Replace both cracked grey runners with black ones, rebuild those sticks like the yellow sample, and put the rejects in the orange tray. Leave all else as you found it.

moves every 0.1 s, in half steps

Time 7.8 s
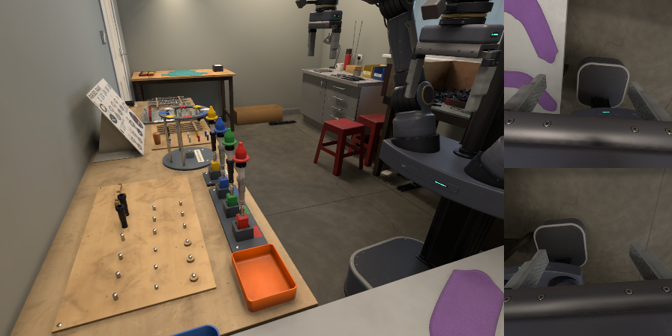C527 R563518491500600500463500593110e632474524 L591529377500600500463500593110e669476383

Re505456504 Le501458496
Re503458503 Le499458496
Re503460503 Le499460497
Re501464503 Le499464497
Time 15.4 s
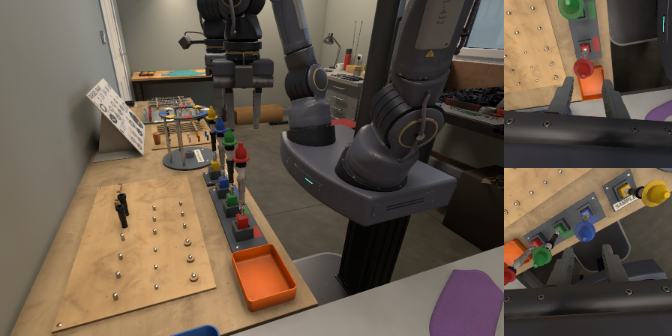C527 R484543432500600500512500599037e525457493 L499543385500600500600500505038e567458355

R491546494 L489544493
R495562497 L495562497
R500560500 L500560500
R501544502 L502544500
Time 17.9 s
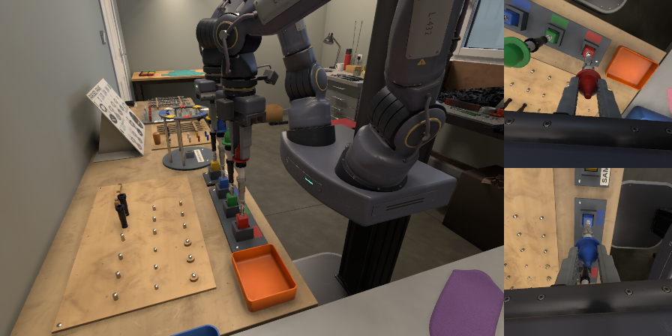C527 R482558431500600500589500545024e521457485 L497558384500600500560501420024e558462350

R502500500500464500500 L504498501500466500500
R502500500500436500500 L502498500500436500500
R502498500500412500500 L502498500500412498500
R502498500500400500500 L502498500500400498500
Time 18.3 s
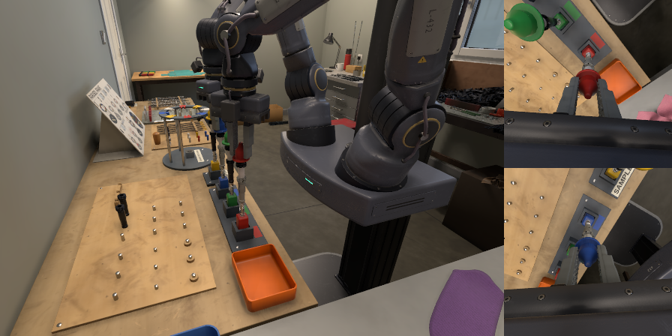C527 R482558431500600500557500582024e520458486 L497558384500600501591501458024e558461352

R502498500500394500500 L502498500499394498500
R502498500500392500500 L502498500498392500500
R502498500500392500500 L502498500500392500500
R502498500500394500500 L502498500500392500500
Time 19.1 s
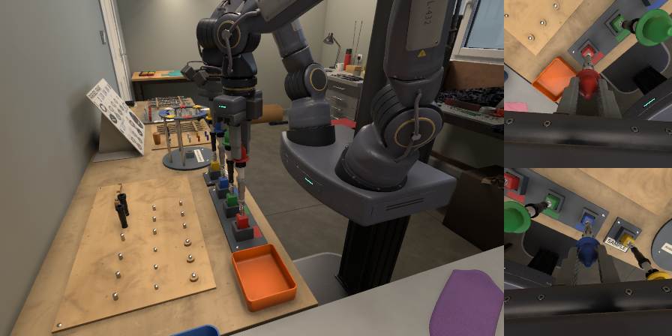C527 R482558431500600500418500558024e516460490 L497558384500600500543500590024e559458359

R502498500500394500500 L504498501500394500500
R502498500500394500500 L504498501500394500500
R502498500500394500500e482510514 L502498500500392500500
R502498500500394500500 L502498500502394500500
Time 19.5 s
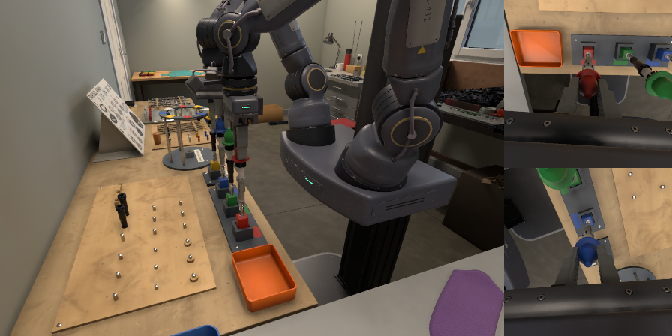C527 R482558431500600500401500484024e513461492 L497558384500600499467501594024e560457362

R502498500500394500500 L502498500502394500500
R502498500500394500500 L502498500500394500500
R502498500500394500500 L502498500500394500500
R502498500500396500500 L502498500500396500500
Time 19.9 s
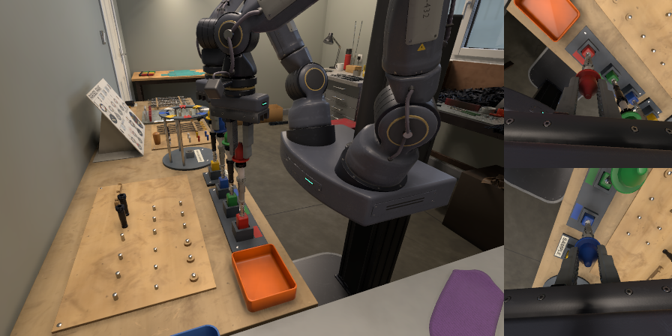C527 R482558431500600500434500425024e510463495 L497558384500600500415501552024e560456366

R502498500500396500500 L502498500500396502500
R504498501500394500500 L502498500500394502500
R504498501500394500500 L502498500500396500500
R502498500500394500500 L502498500500394500500
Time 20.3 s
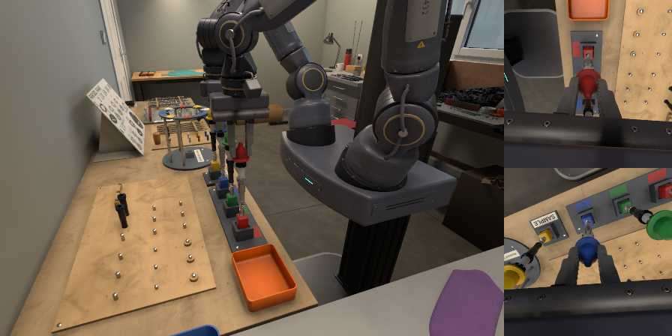C527 R482558431500600500514500401024e507465497 L497558384501600500405501470024e561455370

R502498500500394500500 L502498500500392502500
R502498500500404500510 L502498500500404502510
R502498500500422500500 L502498500500424500500
R502498500500448500500 L502498500500450500500
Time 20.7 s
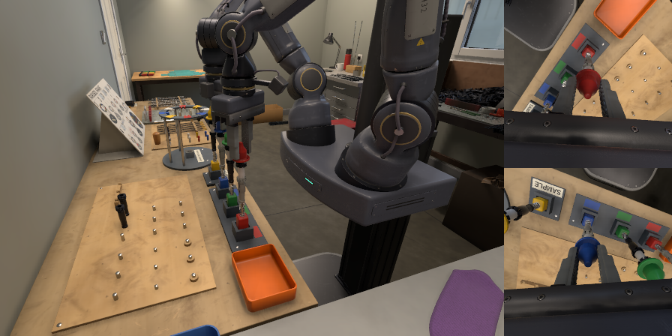C527 R482558431500600500570500429032e504468500 L497558384501600500442501419034e561455373

L502498500500476502500
R502500500500496500500
L502500500500500500500
L502500500
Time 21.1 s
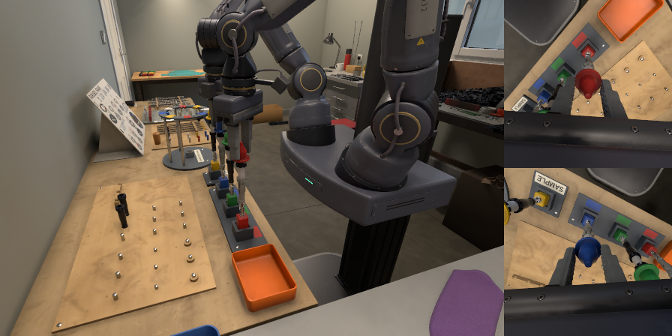C527 R482558431500600500574500432034e504468500 L497558384500600500447500416034e561454374

hold
hold
R502498500500526500500 L502498500500526500500
R502498500500554500500 L502498500500554500500
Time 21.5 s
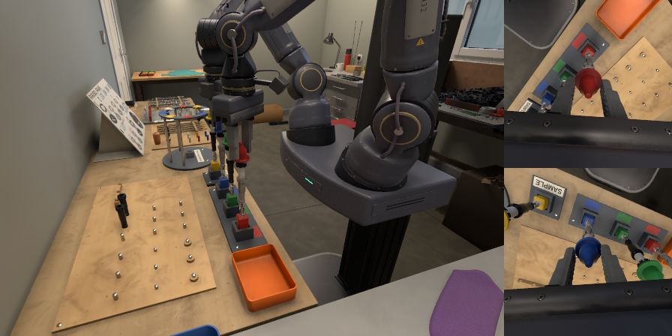C527 R482558431500600500565500424034e504468500 L497558384500600500436500423034e561455374

R502498499500582500500 L502498499500582500500
R502498499500602500500 L502498499500602500500
R502498499500610500500 L502500500500610500500
R502498500500614500500 L502500500500614500500
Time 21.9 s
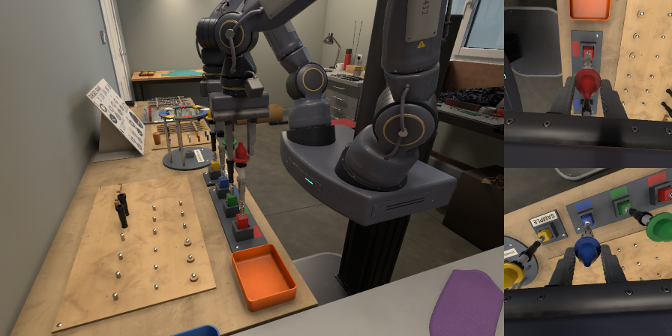C527 R482558431500600500507500400034e507465497 L497558384500600500403500475034e561455370

R502500500500614500500e511492490 L502498500500614500500
R502498500500612500500 L502498500500614500500
R502498500500614500500 L502498500502614500500
R502498500502614500500 L502500500502612500500
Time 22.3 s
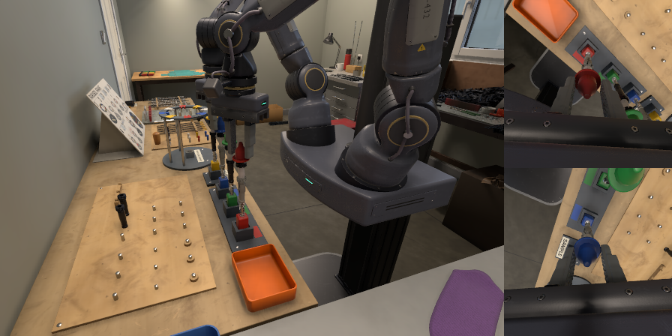C527 R482558431500600500424500435034e511463495 L497558384500600500423500563034e560456365

R502500500502614500500 L502500499500614500500
R502500500500614500500 L502500500500614500500
R502498500500614500500 L502498500500614500500
R504498501500614500500 L502498500500614500500
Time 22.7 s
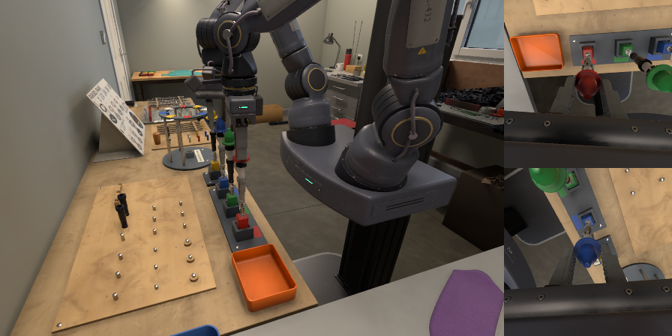C527 R482558431500600500401500512034e513461492 L497558384500600500495500600034e560457361

R502498500500612500500 L502498500500614500500
R502500500500616500500 L502500500500616500500
R502498500500614500500 L502500500500614500500
R502498500500612500500 L502500500500612500500
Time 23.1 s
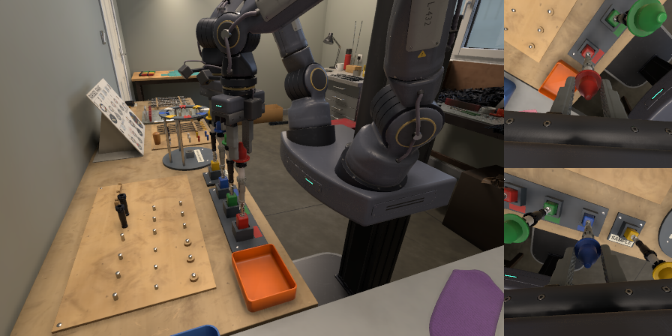C527 R482558431500600500443500582034e516459490 L497558384500600500571500571034e559459358

R502498500500612500500 L502498500500612500500
R502500500500612500500 L502498500500612500500
R502500500500614500500 L502498500500614500500
R502498500500614500500 L502500500500614500500
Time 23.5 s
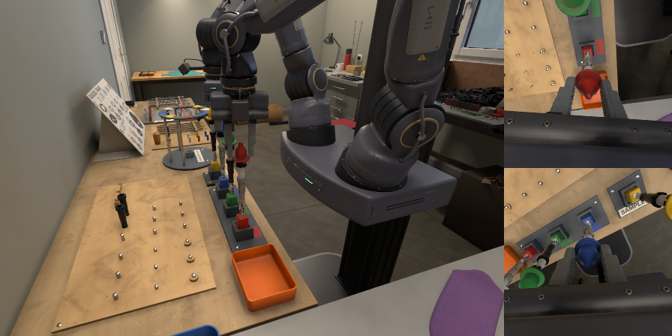C527 R482558431500600500521500598034e518458487 L497558384500600500600500496034e559460354

R502498499500614500500 L502500500502614500500
R502498500500614500500 L502498500502614500500
R502498500500614500500 L502498500500614500500
R502498500502616500500 L502498500500616502500
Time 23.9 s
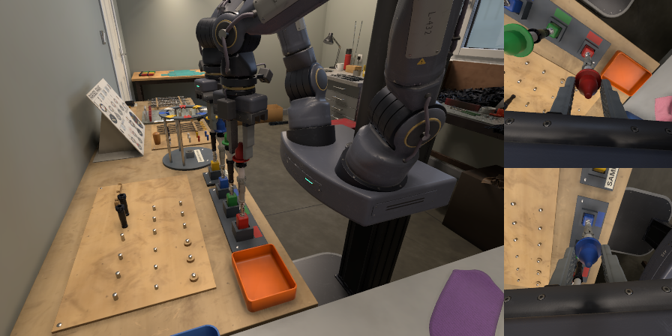C527 R482558431500600500581500558034e521457485 L497558384500600500571500430034e558462351

R502500500502612500500 L501500502500612500500
R502500500500610500484e506498493 L502500500500610500485
R502500500500590502500 L502498500500590500500
R501498502500564500500 L502498500500564500500
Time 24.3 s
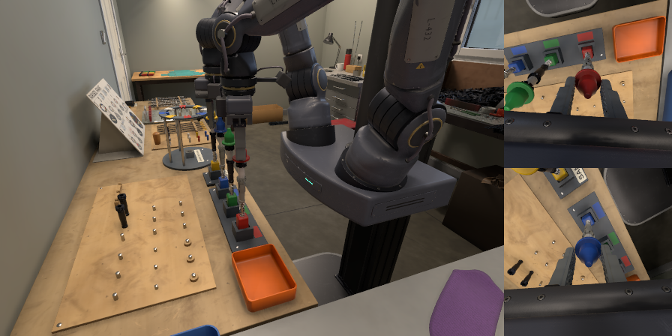C527 R482558431500600500598500480034e522456483 L497558384500600500497500400034e557464347

R504498501500514500500 L501498502500514500500
R502498500500462500500 L501500502500462500500
R502500500500422500500 L501500502500422500500
R502500500500398500500 L502500500500398500500
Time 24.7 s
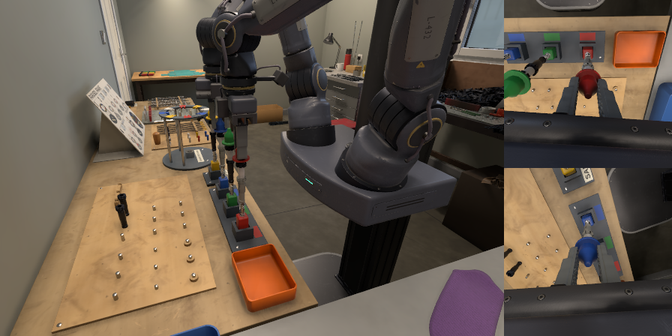C527 R482558431500600500599500512024e522456483 L497558384501600500529500404024e557463348

R502500500500390500493 L502500500500388502493
R502500500498386500504 L502500500500384502504
R502500500498388500500 L502500500500388500500
R500500500500384500500 L502500500500386500500
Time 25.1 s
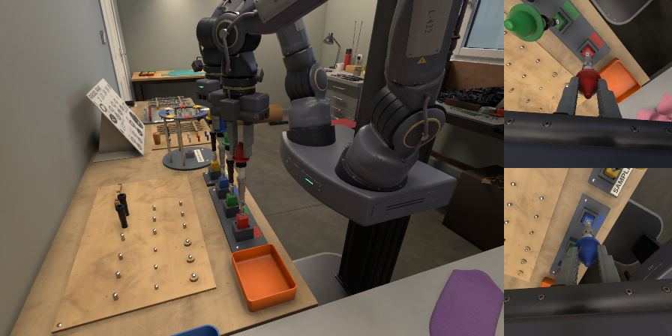C527 R482558431500600500558500582024e520457486 L497558384500600500591500458024e558461352

R500500500500386500500 L502498500500388500500
R500500500500386500500 L502498500500386500500
R502500500498388500500 L502498500500386500500
R502500500498386500500 L502498500500386500500
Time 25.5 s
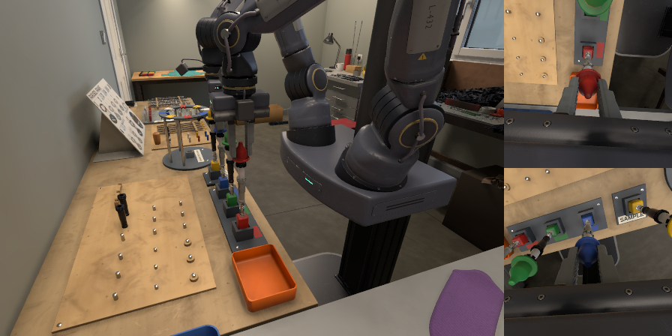C527 R482558431500600500479500598024e518459488 L498558384500600500592500538024e559460355

R502500500498386500500 L502498500500388500500
R502500500498386500500 L502498500500386500500
R502500500498384500500 L502498500500384500500
R502498500498386500500 L502498500500386500500
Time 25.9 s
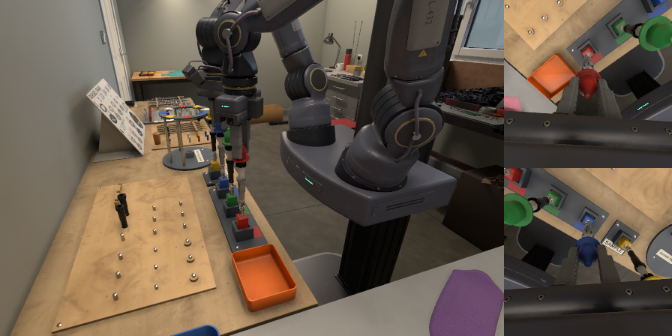C527 R482558431500600500418500558024e515460490 L498558384500600500543500590024e560458359

R502498500498388500500 L502498500500388500500
R502498499500384500500 L502498500500384500500
R504498499500386500500 L502498500500386500500
R504498501500386500500e482512516 L502498500500386500500
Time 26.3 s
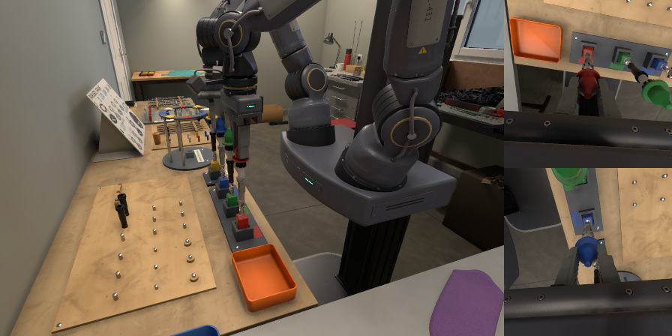C527 R482558431500600500405500469024e513461492 L497558384500600500453500588024e561457362

R502498500498388500500 L502498500500388500500
R502498500500388500500 L502498500500388500500
R502498500500386500500 L502498500500386500500
R502498500500386500500 L502498500500386500500
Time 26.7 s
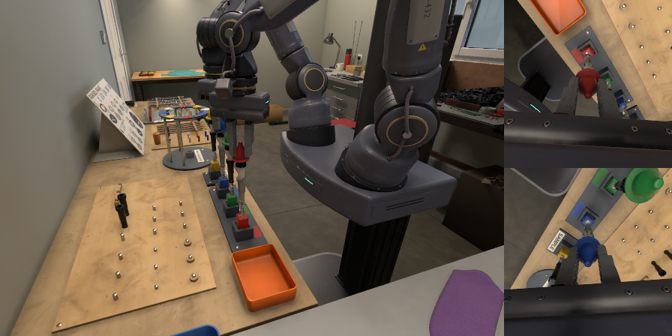C527 R482558431500600500449500414024e510464496 L497558384500600500406500535024e561456366

R502498500500386500500 L502498500500386500500
R502498500500386500500 L502498500500386500500
R502498500500386500500 L502498500500386500500
R502498500500390500510 L502498500500390500510
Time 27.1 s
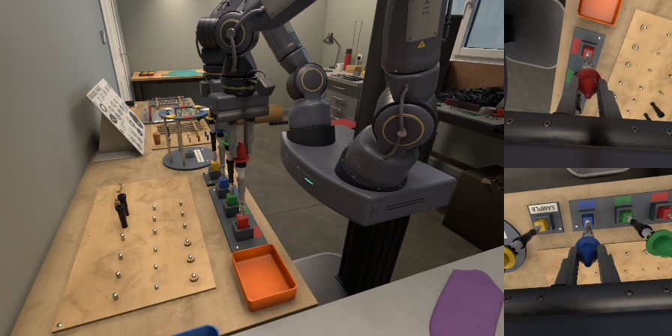C527 R482558431500600500539500408024e506466498 L497557384500600500416500445024e561455370

R502498500500406500509 L502498500500406500509
R502498500500430500500 L502498500500430500500e501498523
R502500500500460500500 L504498501500460500500
hold
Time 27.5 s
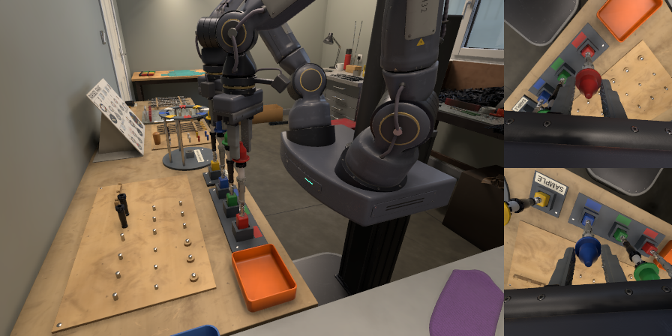C527 R482558431500600500574500433033e504469500 L498557384500600500447500415033e562455374

L502500500
hold
hold
hold
R502498500500526500500 L502498500500526500500
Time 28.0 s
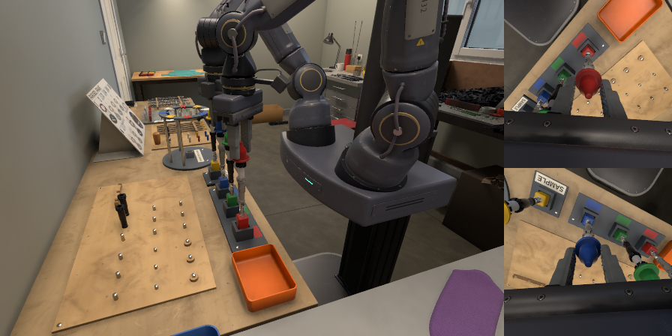C527 R482558431500600500574500433033e504469500 L497558384500600500446500416033e561455374

R502498500500554500500 L502498500500554500500
R502498499500582500500 L502498499500582500500
R502498499500600500500 L502498499500602500500
R502498500500612500500 L502500500500612500500
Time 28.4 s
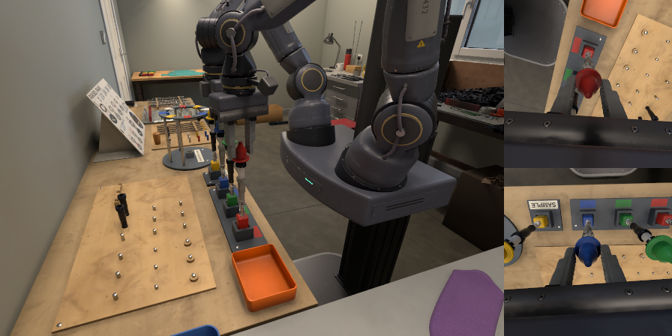C527 R482558431500600500537500407033e507466498 L497557384500600500415500448033e561455371

R502500500500612500500 L502500500500612500500
R504500501500614500500 L502498500500612500500
R502498500500614500500 L502498500500614500500
R502498500500612500500 L502498499500612500500
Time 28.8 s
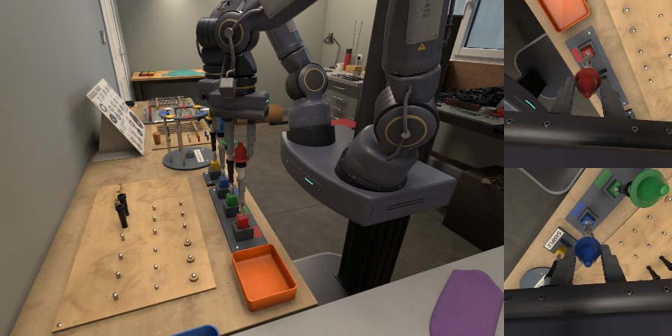C527 R482558431500600500456500410033e510463495 L497557384500600500404500527033e561456367

R502498500502612500500 L502500500500612500500
R502498500502612500500 L502500500500612500500
R502498500500614500500 L504500501500614500500
R502500500500612500500 L502498500500612500500
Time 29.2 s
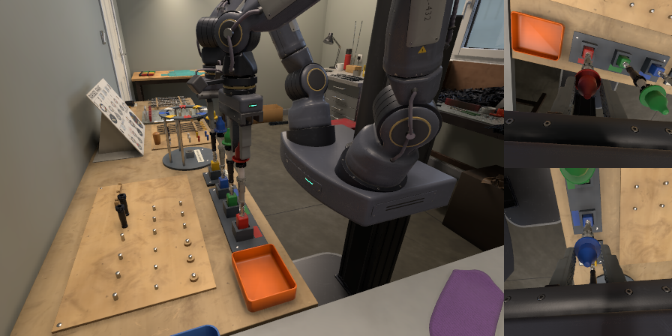C527 R482557431500600500404500471033e513461493 L497557384500600500455500589033e561457363

R502500500500614500500 L502498500500614498500
R502498500500614500500 L502500500500614500500
R502498500500614500500 L502500500500614500500
R502500500500612500500 L502498500500612500500
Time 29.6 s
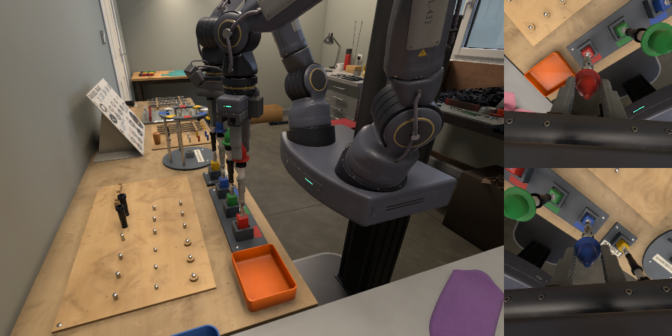C527 R482558431500600500420500560033e516460490 L498558384500600500545500589033e560458359

R502500500500614500500 L502498500500614500500
R502498500500614500500 L502500500500614500500
R502498500500614500500e504496493 L502500500500614500500
R502498500500612500500 L502498500500612500500
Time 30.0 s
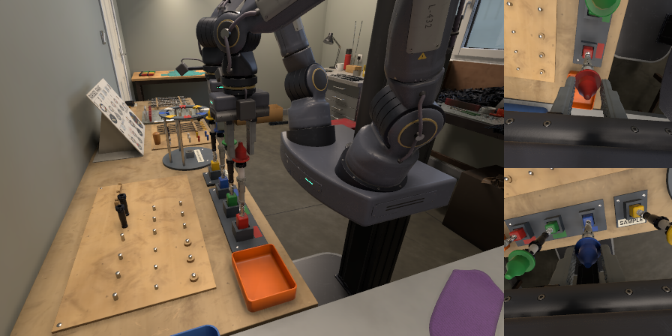C527 R482558431500600500480500598033e518458488 L498558384500600500593500537033e559460356

R502500500500614500500 L502498500500616500500
R502498500500616500500 L502498500500616500500
R502498500500614500500 L502498500500612500500
R502498500500612500500 L502500500500610500500
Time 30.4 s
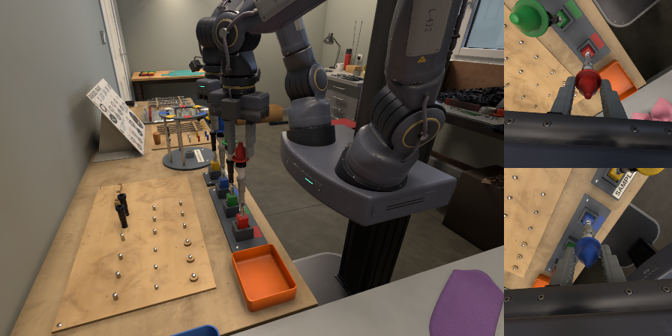C527 R482558431500600500567500574033e520457486 L498557384500600500585500447033e558461352

R502500500500614500500 L502500500502614500500
R502500500500614500500 L502500500502614500500
R502498500500610500485 L502498500500610500485
R502498500502594500500 L502498500500594502500
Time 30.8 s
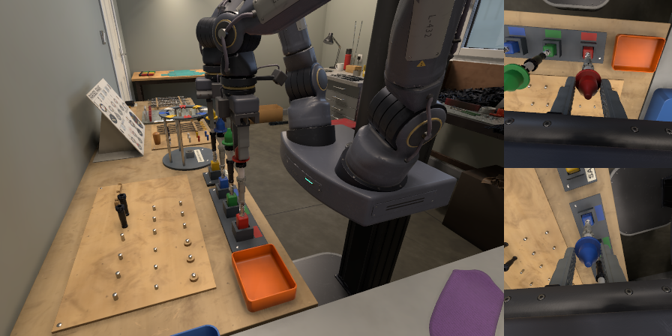C527 R482558431500600500599500511033e522456484 L497558384500600500529500404033e557463348

R502498500500566500500 L502498500500568500500
R502500500500514500500 L502500500500514500500
R501500502500462500500 L501500502500462500500
R501500502500420500500 L501500502500420500500
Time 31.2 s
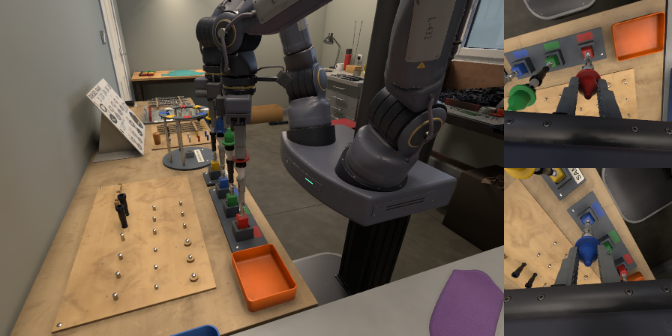C527 R482557431500600500599500486024e523456483 L498557384500600500504500400024e557463348

R501500502500396500493 L501500502500396500500
R501500502500388500504 L502500500500388500493
R502500500500388500500 L502500500500388500504
R502500500500388500500 L502500500500388500500
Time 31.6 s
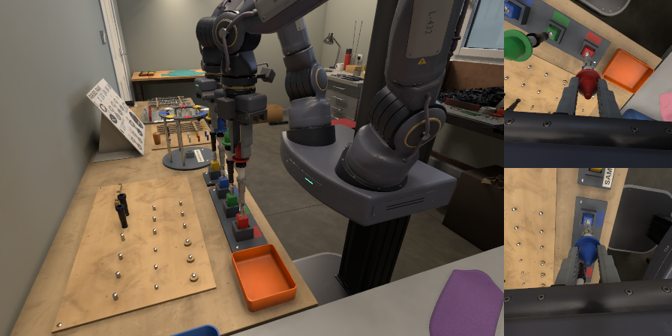C527 R482557431500600500585500552024e521457485 L498557384500600500566500425024e558461351

R502500500500388500500 L502500500500388500500
R502500500500388500500 L502500500500388500500
R502500500500386500500 L502500500500386500500
R500500500500384500500 L502500500498384500500
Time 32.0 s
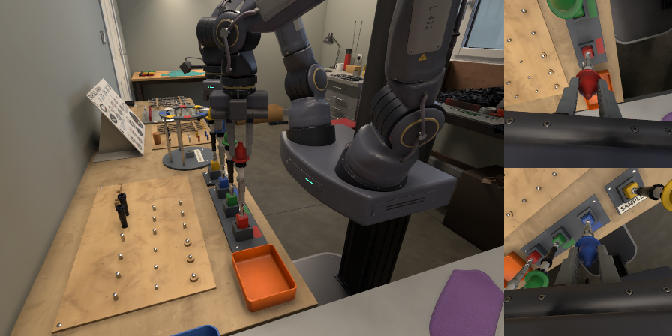C527 R482557431500600500509500600024e519458487 L497557384500600501600500508024e559460355

R500500500500386500500 L502500500498386500500
R502500500498386500500 L502500500500386500500
R502500500498388500500 L502500500500388500500
R502500499500386500500 L502498500500384500500
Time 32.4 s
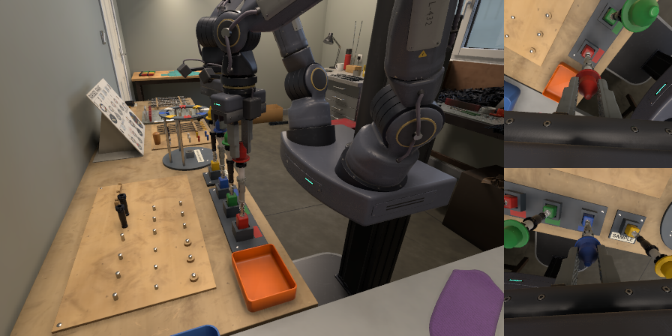C527 R482557431500600500433500574024e516459490 L497557384500600500561500579024e560458358

R502500499500386500500e484510515 L502498500500386500500
R502498500500386500500 L502498500500386500500
R502498500498384500500 L502498500500386500500
R502498500500386500500 L502498500500386500500
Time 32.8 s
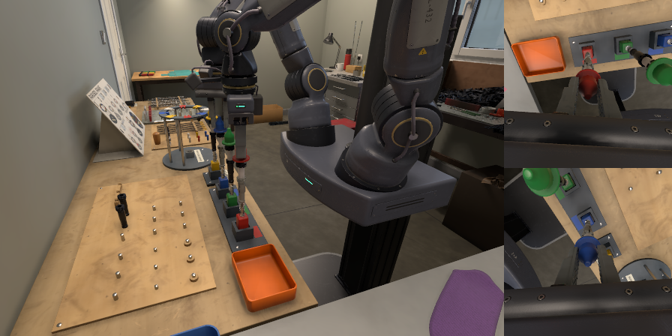C527 R482557431500600500400500501024e514461493 L497557384500600500483500599024e561457361

R504498501500386500500 L502498500500386500500
R504498501500384500500 L502498500500384500500
R502498500500386500500 L502498500500386500500
R502498500500386500500 L502498500500386500500
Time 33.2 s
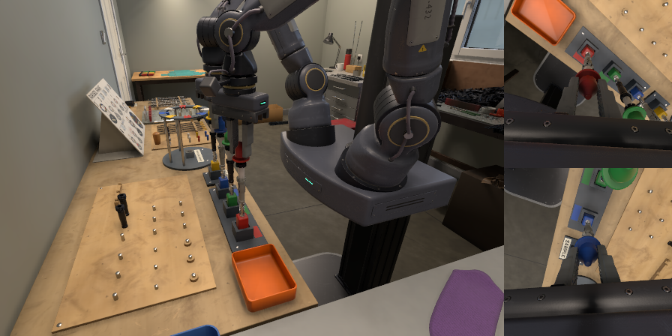C527 R482557431500600500426500433024e511463495 L497557384500600500421500561024e561456365

R502498500500388500500 L502498500500388500500
R502498500500388500500 L502498500500388500500
R502498500500386500500 L502498500500386500500
R502498500500386500500e475518517 L501498502500388500500
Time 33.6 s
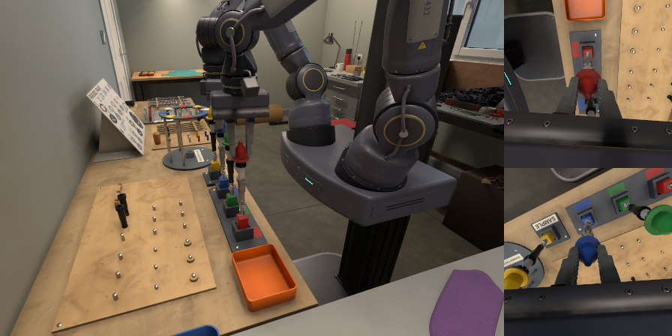C527 R482557431500600500498500400024e508465497 L497557384500600500401500484024e562455369

R502498500500388500510 L502498500500388500510
R502498500500410500509 L502498500500408500509
R502500500500432500500 L502498500500432500500
R502500500500462500500 L502498500500462500500
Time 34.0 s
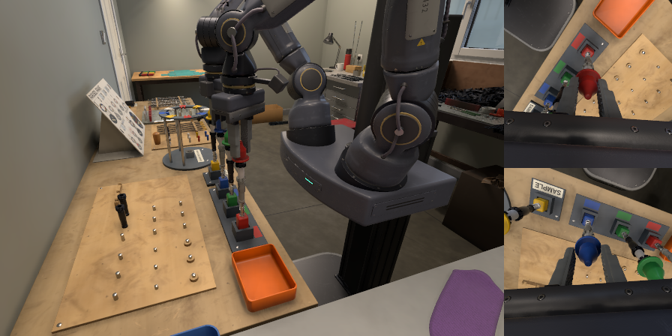C527 R482557431500600500569500428034e504468500 L497557384500600500441500419024e562455373

hold
hold
hold
hold
hold
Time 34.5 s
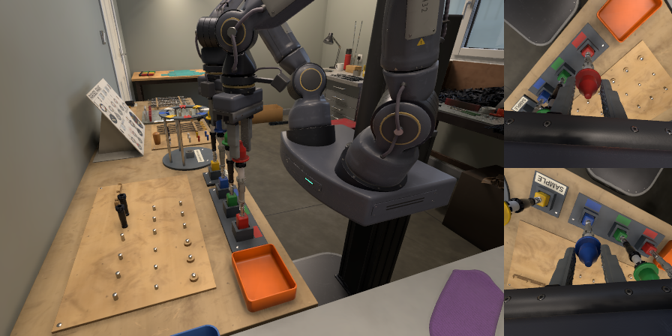C527 R482557431500600500574500432033e504469500 L497557384500600500446500416033e562454374

R502498500500526500500 L502500500500526500500
R502498500500554500500 L502500500500554500500
R502498499500582500500 L502500500500582500500
R502498499500602500500 L504498501500602500500
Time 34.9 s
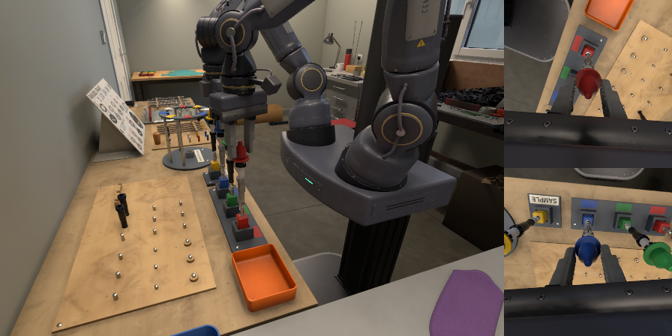C527 R482557431500600500536500407033e505467499 L497557384500600500415500448033e561455372

R502498500500612500500 L502498499500612500500
R502498500500610500500 L502498500500612500500
R502500500500612500500 L502498500500614500500
R502500500502614500500 L502500500500614500500
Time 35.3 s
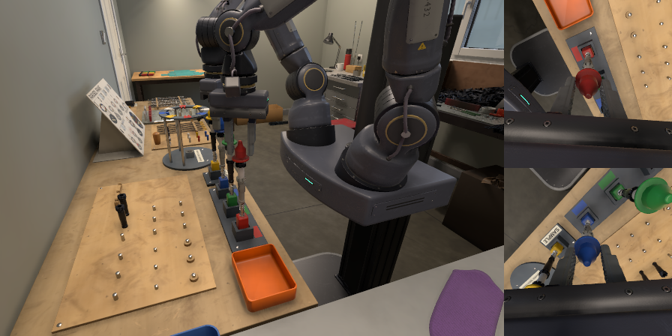C527 R482557431500600500466500406033e509464496 L497557384500600499402500518033e561456367

R504498501500612500500 L502500500502610500500
R502498500500612500500 L502500500500612500500
R502498500500616500500 L502498500500614500500
R502498500502612500500 L502498500500612500500
